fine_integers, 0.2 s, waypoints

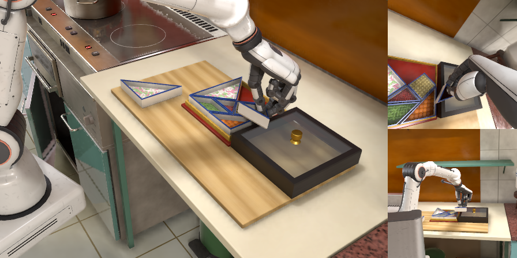R 558 -385 112, -6 5 -100, 69 -72 -8, 0, tips 21 57 176, 33 77 178, 8 76 178, -14 61 80, -31 59 72. Base. Camera -262 -807 709, 63 50 -59, 62 -78 1
55814,-38528,11247,-28510,-11447,622,0,2080,5744,17598,3263,7704,17790,791,7558,17776,-1414,6065,7985,-3080,5894,7239,0,0,0

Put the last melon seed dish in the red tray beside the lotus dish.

56981,-38054,11155,-27495,-13640,605,0,2214,7849,16795,3063,6636,17392,780,6528,17252,-1435,6106,7954,-3001,5849,7283,-27,-13,0
